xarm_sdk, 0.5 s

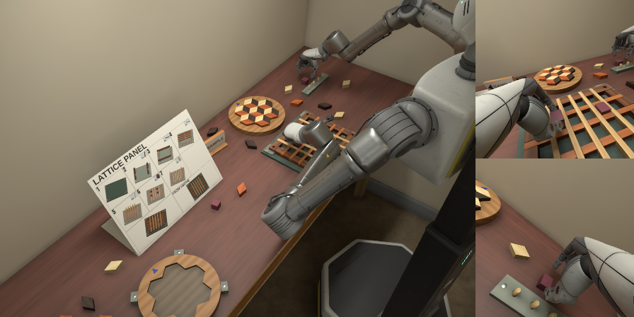R 817 -219 857, 5 1 -100, 95 30 5, 26, tips 14 22 134, 17 80 135, 7 47 80, -11 43 71. L 504 119 864, 18 -40 -90, -96 -28 -6, 8, tips 16 -36 133, 16 -71 135, 7 -49 68, -11 -46 60. Base. Camera -310 999 1966, 57 -41 -71, -60 -80 -2
right.set_servo_cartesian([817.1, -219.3, 857.0, 177.1, 0.3, 107.2])
right.set_gripper_position(212)
right.move_thumb(13.8, 21.6, 133.9)
right.move_index(16.7, 79.9, 135.4)
right.move_middle(6.7, 47.3, 80.3)
right.move_ring(-10.7, 43.4, 71.0)
left.set_servo_cartesian([503.6, 119.1, 863.7, -175.9, -25.4, -75.6])
left.set_gripper_position(66)
left.move_thumb(16.2, -35.7, 133.0)
left.move_index(16.2, -71.3, 135.2)
left.move_middle(6.7, -48.7, 67.6)
left.move_ring(-11.1, -46.3, 59.9)
base.move(0.0, 0.0, 0.0)

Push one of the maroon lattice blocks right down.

right.set_servo_cartesian([817.8, -218.6, 856.9, 177.1, 0.3, 107.2])
right.move_thumb(13.9, 21.3, 133.8)
right.move_index(16.8, 80.1, 135.4)
right.move_middle(6.6, 47.4, 79.7)
right.move_ring(-10.8, 43.7, 70.3)
left.set_servo_cartesian([503.2, 119.6, 849.7, -175.9, -25.4, -75.5])
left.set_gripper_position(0)
left.move_thumb(18.2, -74.7, 113.0)
left.move_index(25.6, -25.8, 110.2)
left.move_middle(6.6, -48.4, 67.9)
left.move_ring(-11.0, -46.2, 60.2)
